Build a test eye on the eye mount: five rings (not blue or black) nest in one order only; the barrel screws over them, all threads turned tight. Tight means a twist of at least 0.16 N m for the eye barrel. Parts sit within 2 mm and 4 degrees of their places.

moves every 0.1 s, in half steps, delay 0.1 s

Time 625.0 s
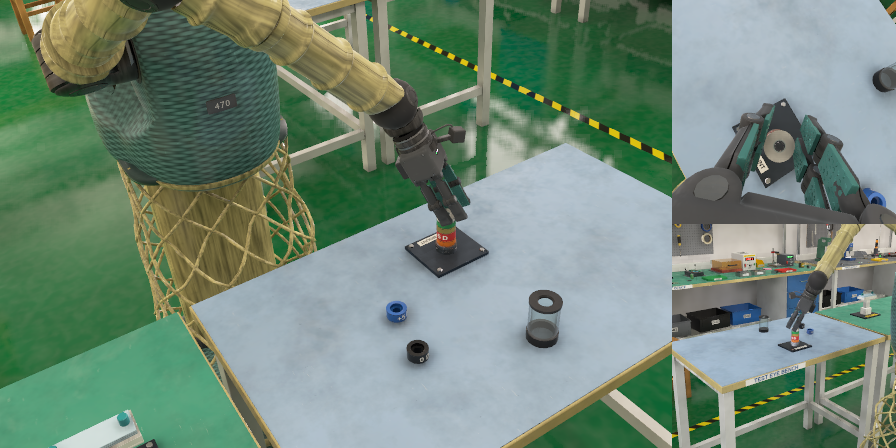C536 R534692506544589487472500404034e434562464

R500504500500500500540
R500504500500500500540
R500502500500500500537
hold
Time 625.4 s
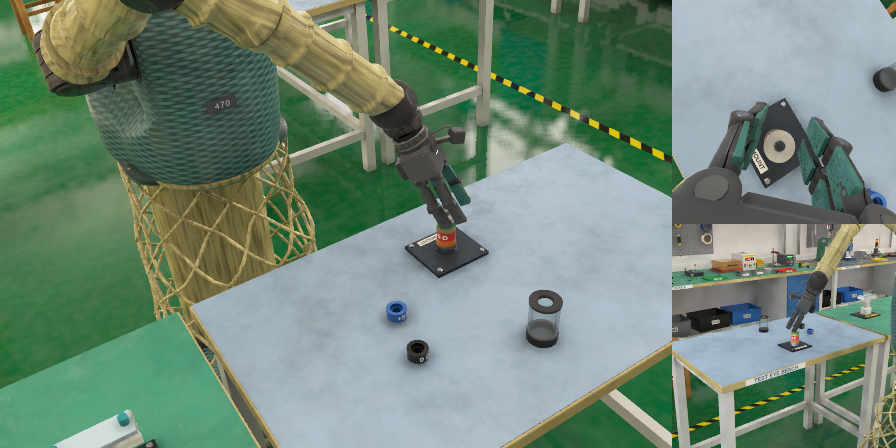C536 R535692506544589487472500404060e435562464

R500494500
R501472495502500503500
R506450487502498508500
R513456474502482508500e478464510
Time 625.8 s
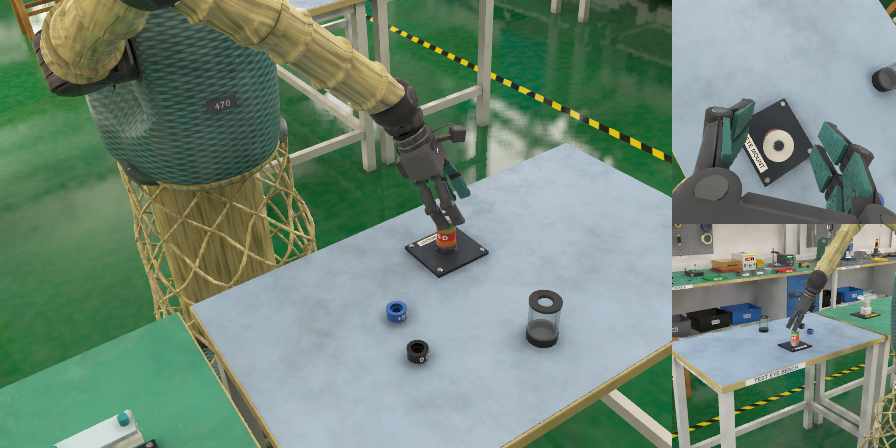C536 R535690505543590487472500404076e433560465

R517474465502466508500e473500481
R520484458501458509500e459556434
R521486456501456509500e453600407
R519492457501454509500e462606418
